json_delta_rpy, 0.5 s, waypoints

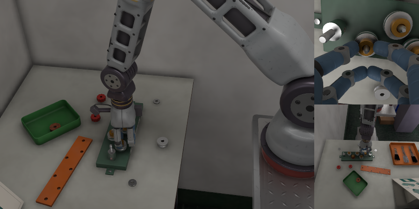R 681 -102 54, -1 1 -100, 17 -99 -1, 16, tips 19 -16 147, 18 16 146, -18 7 143, -18 -6 143. Base. Camera 441 735 972, 13 -73 -67, -99 -16 -2

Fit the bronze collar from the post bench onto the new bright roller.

{"arm": {"position": {"x": -0.2, "y": 0.6, "z": 6.9}, "rotation": {"roll": -0.2, "pitch": -0.3, "yaw": 0.0}, "grip": 0.15, "thumb": {"thumb_x": 0.0, "thumb_y": -1.1, "thumb_z": 0.1}, "index": {"index_x": 0.0, "index_y": 1.1, "index_z": 0.1}, "middle": {"middle_x": 0.0, "middle_y": 1.1, "middle_z": 0.1}, "ring": {"ring_x": 0.0, "ring_y": -1.1, "ring_z": 0.1}}, "base": {"forward": 0.1, "left": 0.0, "turn_left": 0.0}}
